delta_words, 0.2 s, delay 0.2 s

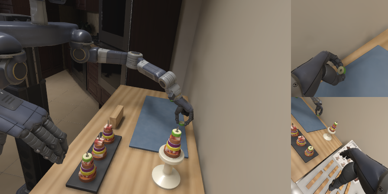R -199 269 269, 0 100 1, 98 0 18, 96, tips 15 -12 123, 21 106 124, 4 106 125, -13 107 122, -28 104 102. L 250 467 757, 0 100 0, -99 0 15, 23, tips 15 -26 124, 24 -64 125, 7 -64 125, -10 -40 61, -21 -40 56. Base. Camera 542, 5 42 91, 99 -12 0

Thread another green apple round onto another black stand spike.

R right 0 L left 61 up 65 near 37 tipaway 0 close 14t501490498i499506498m500505498r500499497l500499498 B500500500
